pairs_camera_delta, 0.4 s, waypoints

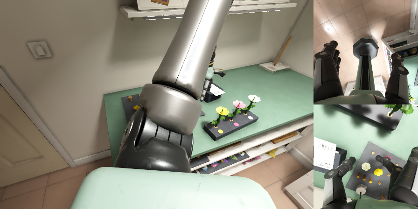R 270 -72 780, 15 83 54, -63 50 -59, 49, tips 0 -35 145, 23 102 129, 0 32 147, -23 103 129. L -435 293 136, 0 76 65, 7 -65 76, 126, tips 0 76 145, 23 -74 147, 0 -74 147, -23 -74 147. Base. Head -86 41. Camera 604, 0 -76 -65

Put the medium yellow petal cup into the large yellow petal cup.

R: position x=-126 y=+33 z=+70 rotation rx=+0.1 ry=-0.1 rz=+0.4 grip=+1 thumb thumb_x=+0 thumb_y=+0 thumb_z=+0 index index_x=+0 index_y=+1 index_z=+0 middle middle_x=+0 middle_y=+0 middle_z=+0 ring ring_x=+0 ring_y=+1 ring_z=+0 | L: position x=+0 y=+0 z=+0 | base forward=+0 left=+0 turn_left=+0.0
